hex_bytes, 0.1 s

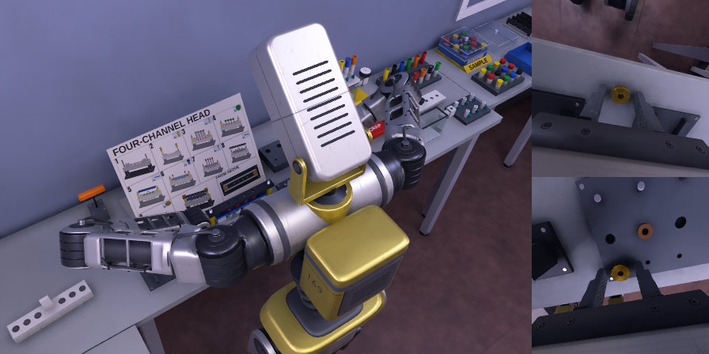R 152 1190 911, 0 100 0, 83 0 56, 43. L -142 1202 694, 0 100 0, -83 0 -56, 44. Base. Camera 1216, 2 76 65, 100 -3 0

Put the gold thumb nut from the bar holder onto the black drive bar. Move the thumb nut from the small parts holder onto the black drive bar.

8007FE804800800800F847FF802805800800800F72800800800
